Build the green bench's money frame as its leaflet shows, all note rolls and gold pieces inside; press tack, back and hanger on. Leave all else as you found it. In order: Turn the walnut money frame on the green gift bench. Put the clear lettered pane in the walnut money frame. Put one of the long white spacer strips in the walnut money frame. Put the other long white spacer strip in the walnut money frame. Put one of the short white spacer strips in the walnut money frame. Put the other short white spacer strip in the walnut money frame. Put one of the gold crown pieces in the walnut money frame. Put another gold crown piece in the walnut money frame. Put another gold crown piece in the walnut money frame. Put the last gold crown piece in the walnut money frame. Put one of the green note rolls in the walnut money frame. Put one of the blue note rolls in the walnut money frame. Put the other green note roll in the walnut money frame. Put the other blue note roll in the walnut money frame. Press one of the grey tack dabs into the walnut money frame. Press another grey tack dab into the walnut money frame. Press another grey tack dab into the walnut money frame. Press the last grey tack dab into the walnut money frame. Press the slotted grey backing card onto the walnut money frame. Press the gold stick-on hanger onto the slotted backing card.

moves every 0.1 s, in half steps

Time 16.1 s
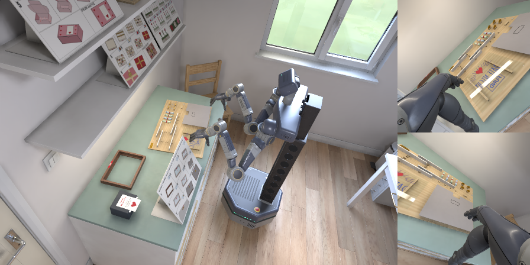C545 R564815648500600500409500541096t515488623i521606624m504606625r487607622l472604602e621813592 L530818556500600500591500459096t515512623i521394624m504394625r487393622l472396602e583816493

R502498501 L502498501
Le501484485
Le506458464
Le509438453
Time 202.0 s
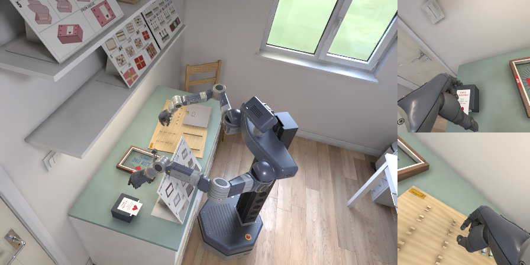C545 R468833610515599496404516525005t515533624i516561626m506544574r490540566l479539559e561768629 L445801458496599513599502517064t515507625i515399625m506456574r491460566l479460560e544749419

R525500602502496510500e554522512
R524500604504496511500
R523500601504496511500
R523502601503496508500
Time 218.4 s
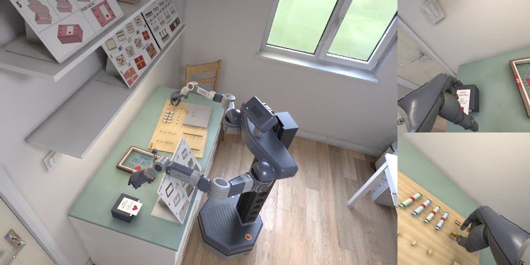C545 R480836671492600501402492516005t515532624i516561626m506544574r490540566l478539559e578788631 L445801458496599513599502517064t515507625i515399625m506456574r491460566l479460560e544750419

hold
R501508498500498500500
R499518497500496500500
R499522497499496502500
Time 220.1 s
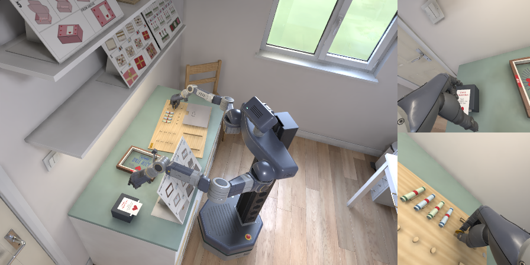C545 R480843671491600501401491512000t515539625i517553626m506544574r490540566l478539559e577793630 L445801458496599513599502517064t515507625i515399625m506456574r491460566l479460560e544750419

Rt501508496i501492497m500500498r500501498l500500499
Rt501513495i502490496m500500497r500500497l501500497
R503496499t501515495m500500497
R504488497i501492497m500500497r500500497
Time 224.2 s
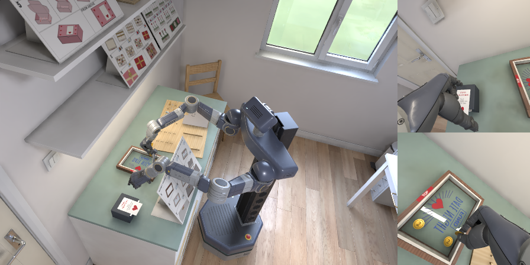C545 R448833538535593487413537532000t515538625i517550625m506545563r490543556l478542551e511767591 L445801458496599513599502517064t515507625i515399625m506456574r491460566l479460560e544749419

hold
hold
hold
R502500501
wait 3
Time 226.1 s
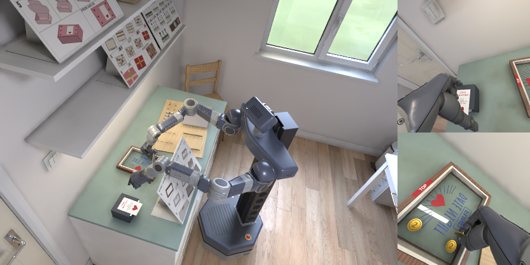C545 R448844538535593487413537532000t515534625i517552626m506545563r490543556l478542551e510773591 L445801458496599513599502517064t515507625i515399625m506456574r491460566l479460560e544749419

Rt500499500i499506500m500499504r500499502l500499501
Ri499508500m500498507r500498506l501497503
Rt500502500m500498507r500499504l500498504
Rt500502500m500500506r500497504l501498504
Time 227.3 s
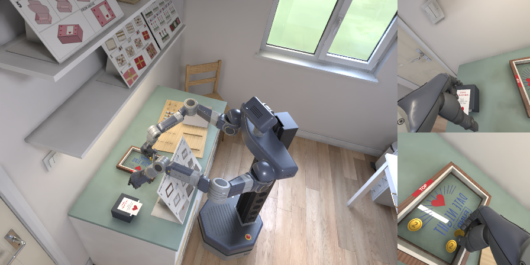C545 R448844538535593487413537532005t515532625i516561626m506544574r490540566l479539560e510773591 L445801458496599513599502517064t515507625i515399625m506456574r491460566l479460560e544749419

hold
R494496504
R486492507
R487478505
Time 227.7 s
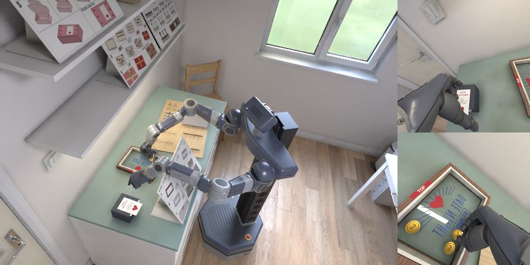C545 R446843539535593487413537532005t515532625i516561626m506544574r490540566l479539560e510773590 L445801458496599513599502517064t515507625i515399625m506456574r491460566l479460560e544749419

R492464507e497478492
R501462527501500503500e507478512
R509468551502498505500e522480537
R516478578503498508500
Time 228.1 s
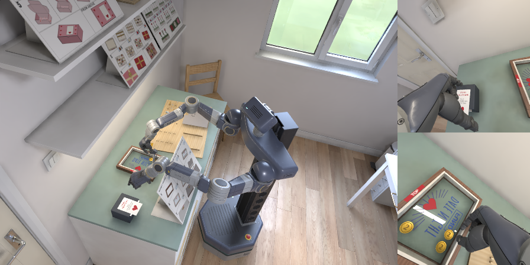C545 R445836545533593488412535531005t515532625i516561626m506544574r490540566l479539560e512769594 L445801457496599513599502517064t515507625i515399625m506456574r491460566l479460560e544749418

R519488595504496511500
R520492602503496512500
R522494603505496513500e558494565
R523492601505496513500e562494560
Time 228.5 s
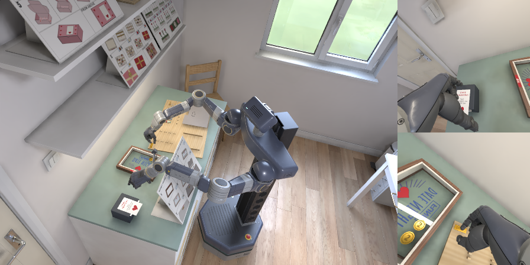C545 R449835567525596491408526530005t515532625i516561626m506544574r490540566l479539560e525767610 L445801458496599513599502517064t515507625i515399625m506456574r491460566l479460560e544749419

R523492601503496512500e565496555
R523494601504496511500e564498548
R523494601504496511500e565506544
R523492601503496512500e565508540
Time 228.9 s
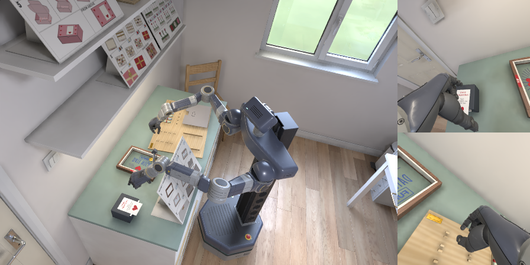C545 R453833590516598495405517528005t515532625i516561626m506544574r490540566l479539560e540767621 L445801458496599513599502517064t515507625i515399625m506456574r491460566l479460560e544749419

R523494601505496513500e563512534
R520496602505496513500e560518528
R521498601503496512500e560518524
R523498601503496512500e555520519
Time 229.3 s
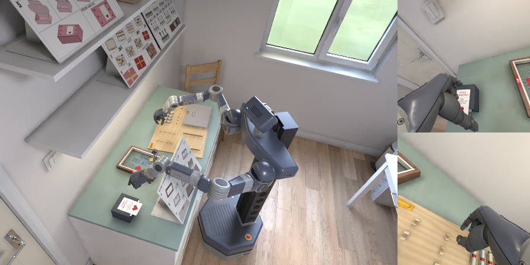C545 R457833613507600498403507525006t515532625i516561626m506544574r490540566l479539560e555770628 L445801458496599513599502517064t515507625i515399625m506456574r491460566l479460560e544750419

R522498603503496512500e552524516
R522500603503496512500e549528512
R523500601503496512500
R521500601503496512500
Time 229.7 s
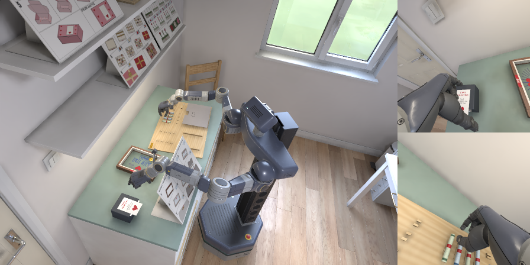C545 R461833636498600500402498522005t515532625i516561626m506544574r490540566l479539560e566776631 L445801458496599513599502517064t515507625i515399625m506456574r491460566l479460560e544749419

R521504601503496512500
R523504601505496513500e520540500
R523504601505496513500e510538498
R522502603503496512500e498538495
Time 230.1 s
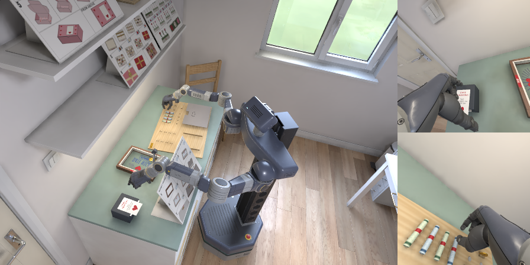C545 R465834658488599502403488519005t515532625i516561626m506544574r490540566l479539560e571785631 L445801458496599513599502517064t515507625i515399625m506456574r491460566l479460560e544749419

R523504601503496512500e485534495
R520502598503496512500e473528492
R519502591504496511500e460518490
R516502569505496509500
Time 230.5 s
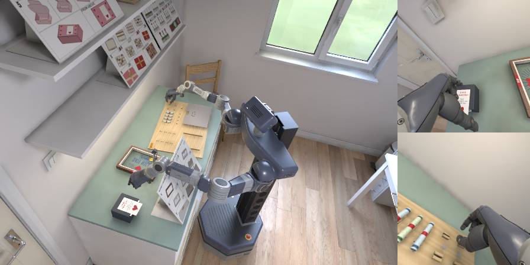C545 R469835680479598502404479516006t515532625i516561626m506544574r490540566l479539560e566791630 L445801458496599513599502517064t515507625i515399625m506456574r491460566l479460560e544750419

R513500548504498506500
R509498524
hold
hold
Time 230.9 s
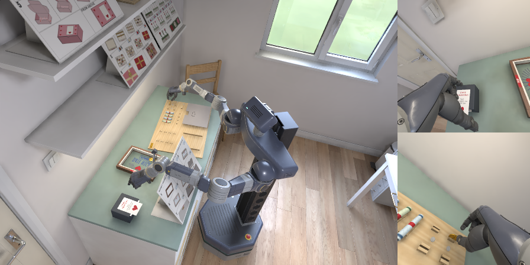C545 R470836687477597503404476515006t515532625i516561626m506544574r490540566l479539560e562791629 L445801458496599513599502517064t515507625i515399625m506456574r491460566l479460560e544750418

hold
hold
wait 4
R502498496
hold
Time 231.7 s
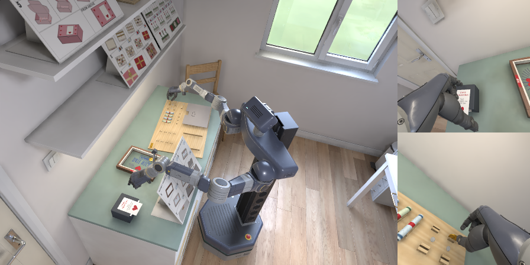C545 R470836687477597504404476515006t515532625i516561626m506544574r490540566l479539560e562791629 L445801458496599513599502517064t515507625i515399625m506456574r491460566l479460560e544750418

hold
hold
R502506496499498502500
R502518496499496502500
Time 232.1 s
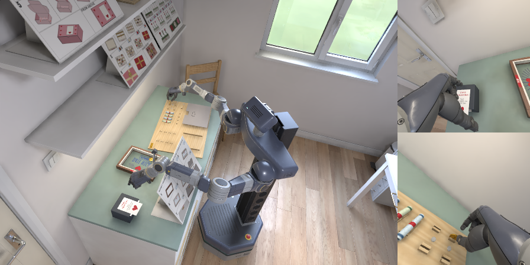C545 R470837687476597503404476514006t515532625i516561626m506544574r490540566l479539560e562792629 L445801458496599513599502517064t515507625i515399625m506456574r491460566l479460560e544750418

R500524496502496501500
R499522497
R503520499500498500500
R503516499
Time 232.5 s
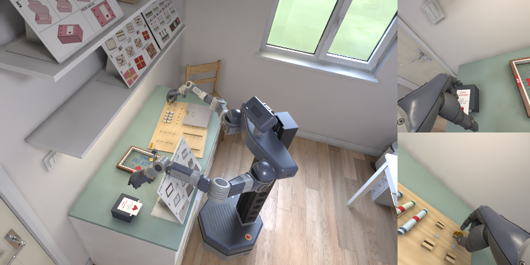C545 R470842686476597503404476512006t515532625i516561626m506544574r490540566l479539560e559794628 L445801458496599513599502517064t515507625i515399625m506456574r491460566l479460560e544750419

R502508496
hold
hold
hold
R503498499t500506500i500495500
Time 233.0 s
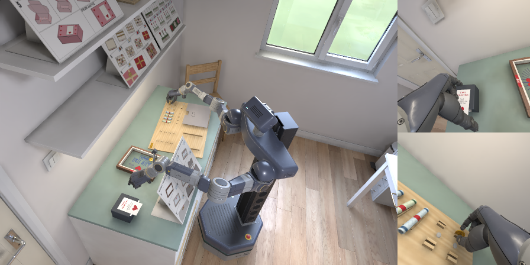C545 R470843686476597503404476512006t515532625i516561626m506544574r490540566l479539560e559795628 L445801458496599513599502517064t515507625i515399625m506456574r491460566l479460560e544750418

hold
Ri500494500
Rt500505500i501494500
Rt500505500i501494500
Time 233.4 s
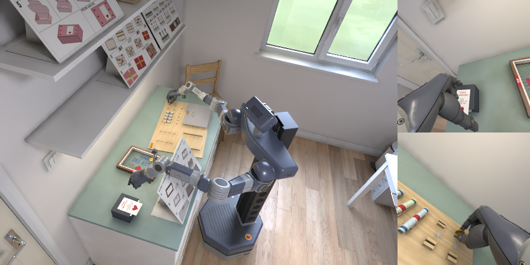C545 R470843686476597503404476512000t515538625i516555626m506544574r490540566l479539560e559795627 L445801458496599513599502517064t515507625i515399625m506456574r491460566l479460560e544750418

Rt500503499i501496499
Rt500505498i501494498m500500499r500500499l500500499
Rt501510496i501492496m500500497r500500497l501500497
Rt501514494i501492496
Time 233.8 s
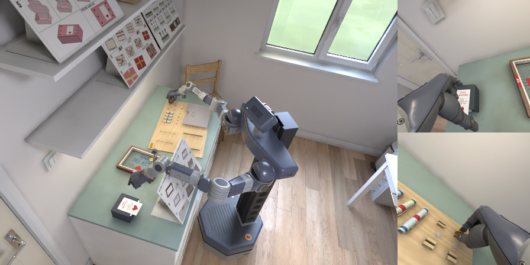C545 R470843686476597503404476512000t515538625i517550625m506544573r490540564l479539558e559795627 L445801458496599513599502517064t515507625i515399625m506456574r491460566l479460560e544750419

Ri501493497m500500497r500500497
Rt501513496i501494497m500500497r500500497l501500497
Ri501494497m500500497
Rt501513496i501494497m500500497r500500497
Ri501494497m500500497r500500497l500500498
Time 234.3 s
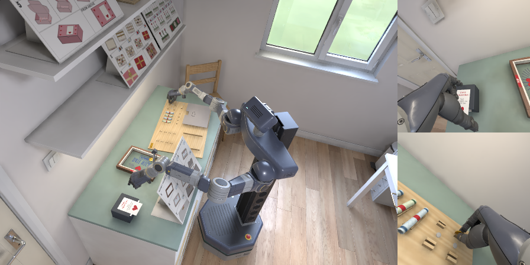C545 R470843686476597503404476512000t515538625i517550625m506544568r490540561l480539555e559795627 L445801458496599513599502517064t515507625i515399625m506456574r491460566l479460560e544750418

hold
R504492497i501494497m500500497r500501497l500500498
R504482497
R504468497t501514495i501494497m500500497l500501499
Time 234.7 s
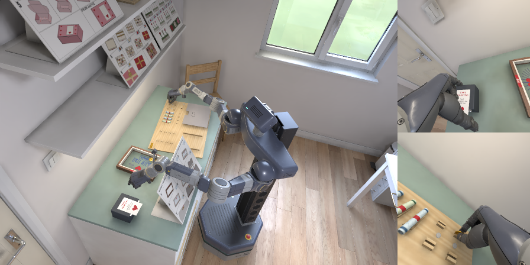C545 R470842686476597503404476512000t515538625i517550625m506544565r491541557l479539552e559794628 L445801458496599513599502517064t515507625i515399625m506456574r491460566l479460560e544750418

R503454495
R499454479501500498500t502513495i501494497m500501498r499501499l500501499
R492468452500502496500e534484512
R486482427499504493500e541484511
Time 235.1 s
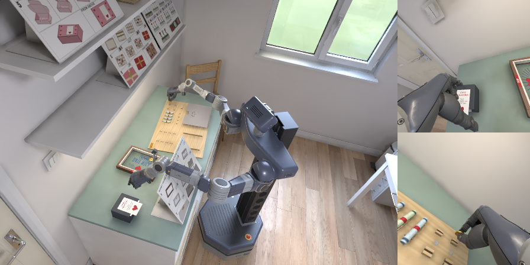C545 R469834682478597503403478513000t515538624i517550625m506545563r490541556l479541551e565791630 L445801458496599513599502517064t515507625i515399625m506456574r491460566l479460560e544750418

R484488406497504492500i501495497r500502499l500501499e538482509
R483492395496504489500e528474507
R482494392496504489500e513466506
R482492392498502490500
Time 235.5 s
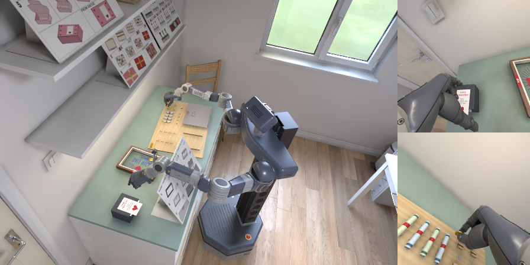C545 R465832660485599502402485516000t515538624i517550625m506545562r490543555l478541551e572785631 L445801458496599513599502517064t515507625i515399625m506456574r491460566l479460560e544750419

R482492392498504490500
R481492394496504489500
R481492394496504489500e466460497
R480492393496504489500e461458495
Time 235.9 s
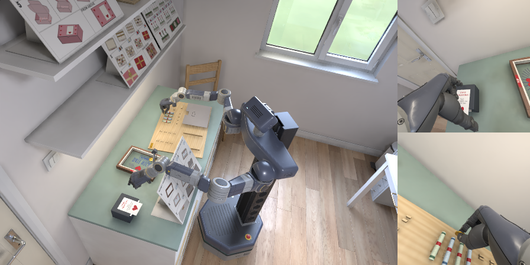C545 R461831637493600501402493519000t515538624i517550625m506545562r490543555l478541551e569777631 L445801458496599513599502517064t515507625i515399625m506456574r491460566l479460560e544749419

R481494394496504489500e453462491
R483494395497504488500e444468487
R483494395499504488500e441472483
R481494394498504490500e435474478
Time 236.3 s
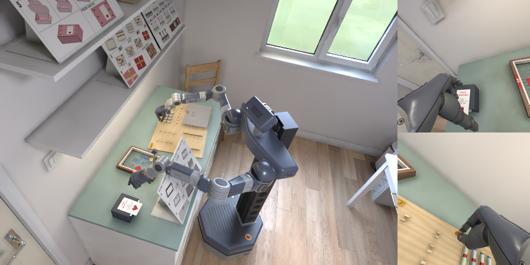C545 R457830614502600500402502521000t515538624i517550625m506545562r490543555l478541551e558769629 L445801458496599513599502517064t515507625i515399625m506456574r491460566l479460560e544749419

R481496394496504489500e431482474
R481498396496504489500e429484469
R481498394498504490500
R481498394498504490500t503514496i501495498
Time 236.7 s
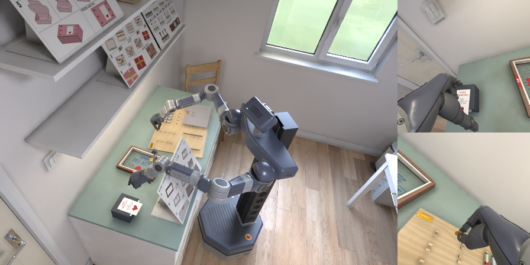C545 R453830591510599497404510524000t515538624i517550625m506545562r490543555l478541551e543765622 L445801458496599513599502517064t515507625i515399625m506456574r491460566l479460560e544750419

R481500394496504489500e426498454
R483502395496504489500e427498448
R483502395498504490500e427496439
R482502397498504490500e431500434
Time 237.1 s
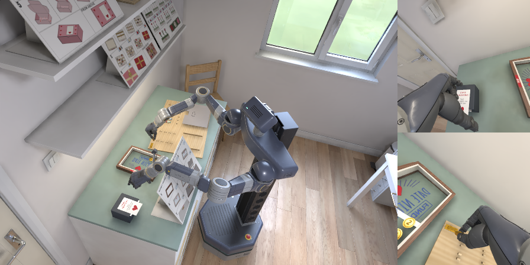C545 R448831567518598495406519527000t516538625i517550625m506545562r490543555l478541551e527764611 L445801458496599513599502517064t515507625i515399625m506456574r491460566l479460560e544749419

R482502397496504489500e432508428
R483502395496504489500e437512424
R483504395495504491500e440510416
R482504397497504492500
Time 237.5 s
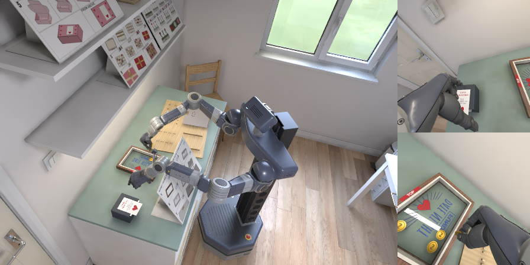C545 R444832544526596491408527529000t516538625i517550625m506545562r490543555l478541551e514765595 L445801458496599513599502517064t515507625i515399625m506456574r491460566l479460560e544749419

R482502397498504490500
R482502397498504490500
R483504399497504492500
R486502416496502494500e476510409
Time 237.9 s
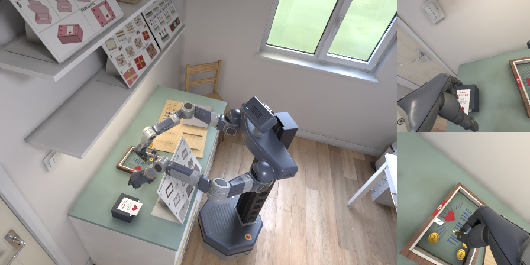C545 R440833522532594489412534532000t516538625i517550625m506545562r490543555l478541551e505770574 L445801457496599513599502517064t515507625i515399625m506456574r491460566l479460560e544749419

R492500441498502495500
R496498467499502497500
R502500487t504514495i501496498
hold
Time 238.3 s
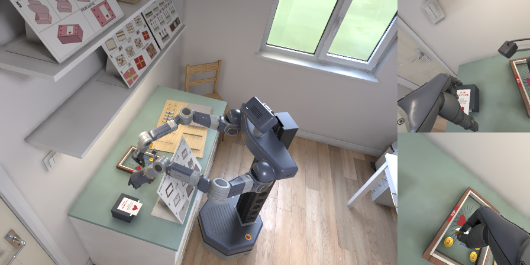C545 R439833513535593487413537532000t516538625i517550625m506545562r490543555l478541551e503770564 L445801457496599513599502517064t515507625i515399625m506456574r491460566l479460560e544749418

R502498501
hold
hold
hold
hold
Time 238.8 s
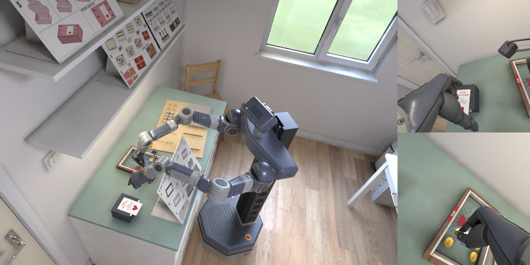C545 R439833513535593487413537532000t516538625i517550625m506545562r490543555l478541551e503770564 L445801457496599513599502517064t515507625i515399625m506456574r491460566l479460560e544749418

hold
hold
R503498504
hold
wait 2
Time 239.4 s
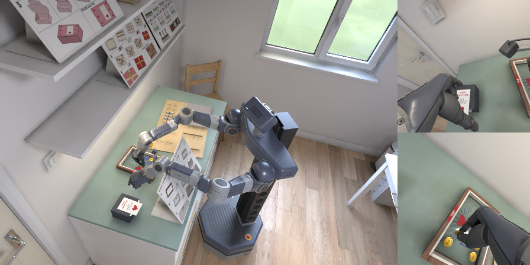C545 R439833513535593487413537532000t516538625i517550625m506545562r490543555l478541551e503770565 L445801457496599513599502517064t515507625i515399625m506456574r491460566l479460560e544749418

R502514501
R504530502
R504538502
R504536502
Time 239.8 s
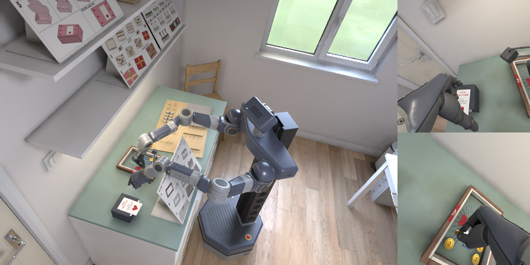C545 R439839513535593487413537532000t516538625i517550625m506545562r490543555l478541551e503773565 L445801457496599513599502517064t515507625i515399625m506456574r491460566l479460560e544749418

R504528502
R504520502t502511496i500496498
R502510501t501504499i500499500
Rt500499500i500501500
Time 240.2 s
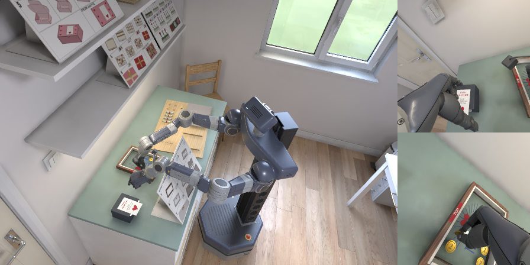C545 R439844514535593487413537532000t516538625i517551625m506545562r490543555l478541551e503776565 L445801457496599513599502517064t515507625i515399625m506456574r491460566l479460560e544749418

Rt500498500i500502501
Rt501497500i500503501
Rt501497499i500505501
Rt500497499i499508500m500499505r500498504l500499503
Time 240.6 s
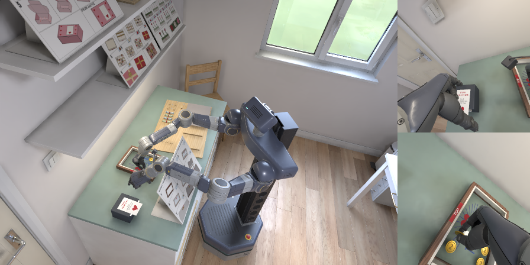C545 R439844513535593487413537532000t517534625i517553626m506545562r490543555l478541551e503776565 L445801457496599513599502517064t515507625i515399625m506456574r491460566l479460560e544749418

Rt499500500i499505500m500498507
Rt499500500i499505499m500498508r500498507l501498506
Rt499502500m500500506r500500504l501499503
Rt499499500i499504500m500500505r500500503l500500502
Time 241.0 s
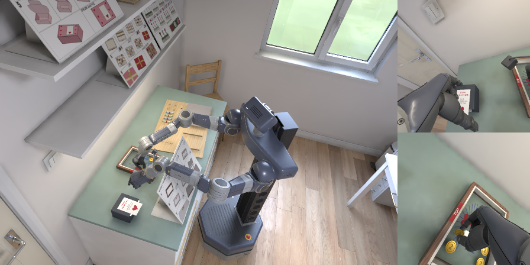C545 R439844513535593487413537532002t516534624i516558625m506543571r490541562l479539556e503776565 L445801457496599513599502517064t515507625i515399625m506456574r491460566l479460560e544749418

Ri499503500m500500502r500500502l500500502
Rm500500502
Rr500500502
Rr500500502l500500502
